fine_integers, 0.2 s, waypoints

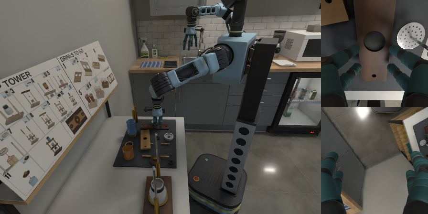R 378 -161 478, 0 0 -100, 0 100 0, 112, tips 19 -66 131, 19 66 131, -19 66 131, -19 -66 131. L 405 254 37, 0 0 -100, 48 -88 0, 46, tips 18 31 131, 19 -31 131, -19 -31 131, -19 31 131. Base. Camera -142 1022 719, 49 -71 -50, -84 -55 -3
37834,-16089,47809,-1,-31389,-4,11170,1859,-6584,13116,1857,6568,13122,-1857,6569,13122,-1857,-6568,13122,40506,25397,3687,-30431,-7774,47,4633,1828,3121,13094,1857,-3132,13107,-1857,-3143,13115,-1857,3112,13101,0,0,0

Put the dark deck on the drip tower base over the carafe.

37849,-16109,47800,1,-31396,-5,11170,1859,-6583,13117,1857,6567,13123,-1857,6567,13123,-1857,-6567,13123,40496,25383,3026,-30433,-7769,38,4683,1828,3144,13097,1857,-3141,13099,-1857,-3182,13119,-1857,3124,13081,9,-6,-4
